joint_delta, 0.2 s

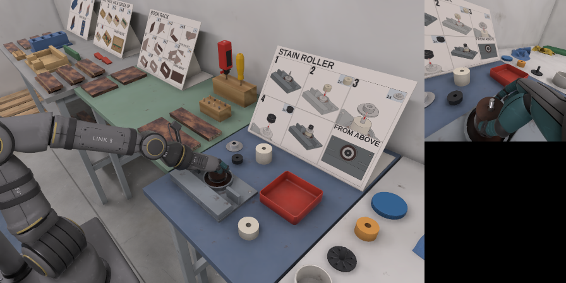R joints 67 -20 60 131 -5 13 79, 487 -40 59, 51 26 -82, 45 -89 0, 26, tips 13 13 105, 13 66 105, 5 36 55. Torso joints 357. Base. Camera 119 -555 630, 46 65 -60, 77 -63 -9

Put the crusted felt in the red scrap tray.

R431493422467519557465485t501515498i501487498m500500498 B500500500
